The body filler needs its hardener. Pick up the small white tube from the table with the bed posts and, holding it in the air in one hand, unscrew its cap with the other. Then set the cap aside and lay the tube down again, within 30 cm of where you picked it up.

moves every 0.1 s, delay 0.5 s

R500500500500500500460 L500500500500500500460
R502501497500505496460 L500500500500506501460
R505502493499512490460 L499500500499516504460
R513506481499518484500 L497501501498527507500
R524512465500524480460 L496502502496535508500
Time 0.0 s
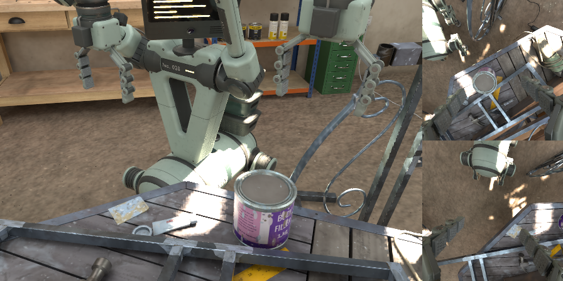C532 R445578425500600500582500443116e403533497 L545560377500600500582500443116e505517451

R531517455502524479460e507523474 L494504502494539509460e518492510
R533519453503521480465e513525471 L492505503493541510460e511496506
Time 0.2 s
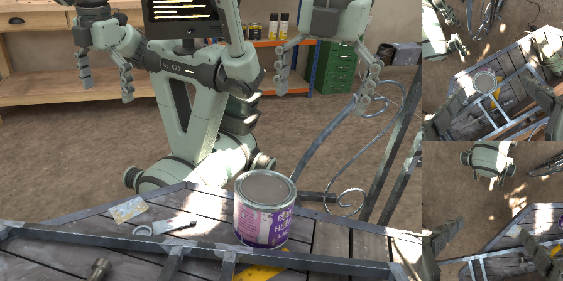C532 R445578424501600500581499442116e403533497 L545560377500600500581500441116e505517451

R533521454504519482500 L491505504491541509460e504498503
R533524454504518483500 L489506504490541509463e501498504
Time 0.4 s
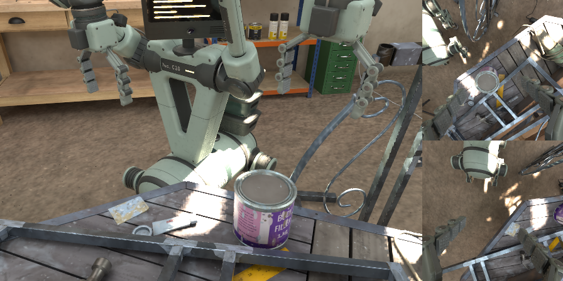C532 R447578422510599498573491433107e401534497 L544560377496600499570502429115e507516451

R532527455505517482500 L487507505488540508500e500498505
R532529457506517482500 L486508505486540508500e495500503
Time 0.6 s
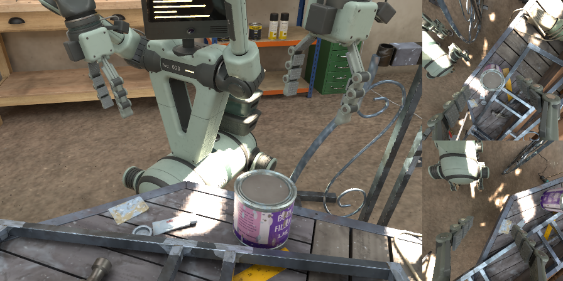C532 R453582413526597496557481420080e401538493 L543561378489599498547503412094e512514454

R530532463508516482500 L485508506486538508500e497499504
R527535470509516481500 L485508506486535507500e498498505
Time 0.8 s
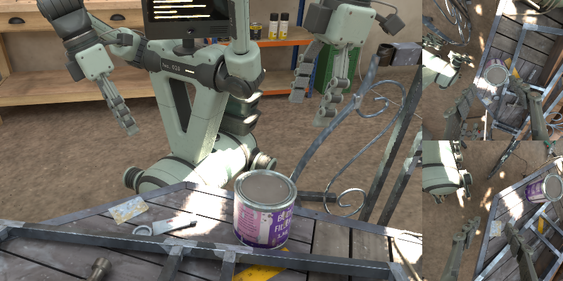C532 R460586403539592494541477412052e404544486 L541562379480598497516500401076e514513455

R520532479506512486500 L487507505487528506500e496499503
R512525488502505494500 L491505503491519504500e494501500
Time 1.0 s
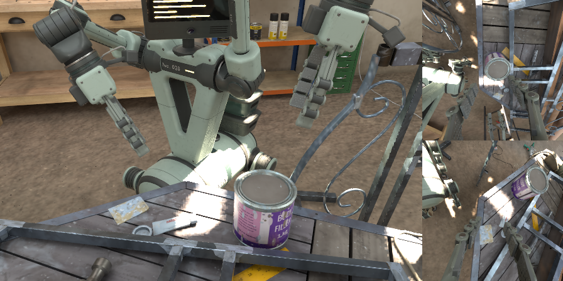C532 R467591393550586492526476406052e409551479 L539563380473596496485492401065e514513456

R507515495 L496503502495511502500e496501499
L498501501e498501500
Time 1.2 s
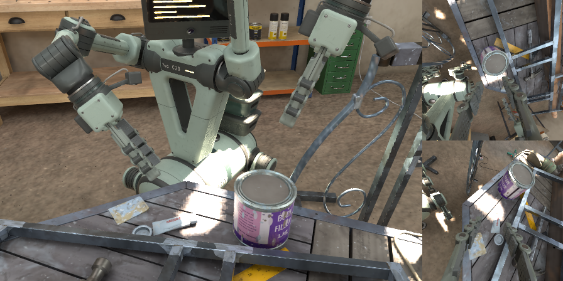C532 R474598384560579490510480403052e415560472 L535565381466594495457479412039e513513457

R500501500500501500500 Le499501500
hold
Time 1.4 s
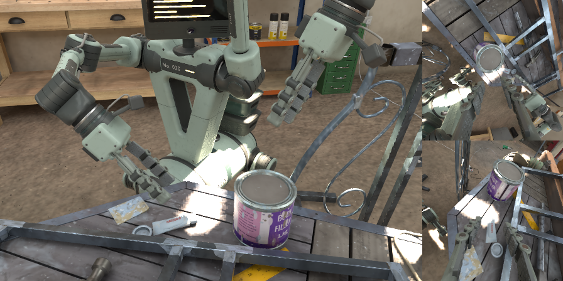C532 R480606378569571489497487401052e418569468 L532567382459591494438468428038e513512458

hold
R501503500
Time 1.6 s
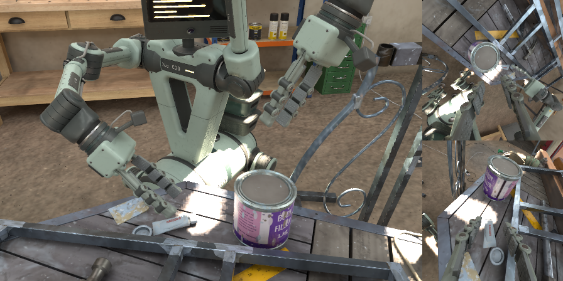C532 R482610376571569488495488401052e420574466 L531568383456590494431462438038e512512458

R502509501
R503513501
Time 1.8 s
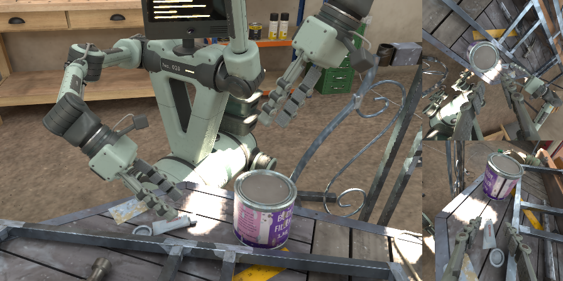C532 R482611376571569487494488401052e420575466 L530568383456590494430462440038e511512458

R504513501
R503512500
